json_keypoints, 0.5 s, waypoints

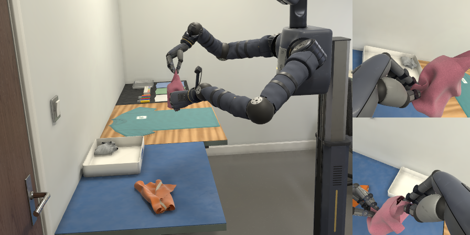R 578 -105 442, -2 39 -92, 100 3 -1, 0, tips 15 42 124, 22 52 126, 5 45 124, -12 47 121, -28 49 109. L 572 -15 324, 2 -90 -43, -100 -2 0, 0, tips 16 -35 126, 20 -51 126, 4 -50 127, -12 -47 121, -27 -49 109. Base. Camera 556 1844 748, 2 -97 -26, -100 0 -6
{"right": {"points": [580.3, -151.6, 552.5, 568.1, -105.5, 442.0, 588.1, -104.8, 441.9], "thumb": [14.9, 42.4, 124.4], "index": [22.4, 52.2, 126.2], "middle": [4.8, 45.5, 124.4], "ring": [-12.4, 46.7, 121.4], "little": [-27.9, 49.0, 109.4]}, "left": {"points": [569.6, 93.7, 375.4, 562.2, -15.1, 324.3, 582.2, -14.6, 324.3], "thumb": [16.0, -35.4, 125.5], "index": [20.5, -51.3, 125.9], "middle": [4.1, -49.5, 126.6], "ring": [-12.2, -46.7, 121.5], "little": [-27.1, -48.8, 109.2]}, "base": [0.0, 0.0, 0.000]}

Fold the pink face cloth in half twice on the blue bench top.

{"right": {"points": [579.8, -150.4, 554.4, 567.8, -105.7, 443.2, 587.8, -105.1, 443.1], "thumb": [16.4, 60.8, 117.2], "index": [19.8, 37.4, 120.0], "middle": [4.9, 42.6, 122.9], "ring": [-12.4, 47.3, 121.4], "little": [-27.8, 49.5, 109.4]}, "left": {"points": [569.3, 92.8, 373.4, 561.9, -16.1, 322.5, 581.9, -15.6, 322.5], "thumb": [17.5, -58.0, 117.8], "index": [19.4, -38.3, 121.0], "middle": [4.7, -42.5, 122.9], "ring": [-12.2, -47.2, 121.4], "little": [-27.5, -49.6, 109.1]}}
